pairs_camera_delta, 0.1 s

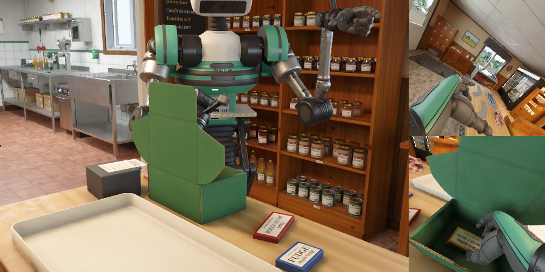R -24 101 1035, 25 96 -9, -73 13 -67, 39, tips 15 10 124, 15 84 126, 6 44 74, -10 40 65, -22 39 58. L 396 -304 1057, -43 42 -80, -88 2 48, 72, tips 15 12 123, 16 -105 124, 6 -44 74, -10 -40 66, -21 -39 60. Base. Camera 403, 0 -97 -22

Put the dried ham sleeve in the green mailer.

R: position x=-7 y=-53 z=+21 rotation rx=-1.5 ry=-11.6 rz=+3.5 grip=+1 thumb thumb_x=+0 thumb_y=+0 thumb_z=+0 index index_x=+0 index_y=+1 index_z=+0 middle middle_x=+0 middle_y=+0 middle_z=+0 ring ring_x=+0 ring_y=+0 ring_z=+1 little little_x=+0 little_y=+0 little_z=+1 | L: position x=+0 y=+0 z=+0 grip=-1 thumb thumb_x=+0 thumb_y=+0 thumb_z=+0 index index_x=+0 index_y=+0 index_z=+0 middle middle_x=+0 middle_y=+0 middle_z=+0 ring ring_x=+0 ring_y=+0 ring_z=+1 little little_x=+0 little_y=+0 little_z=+0 | base forward=+0 left=+0 turn_left=+0.0
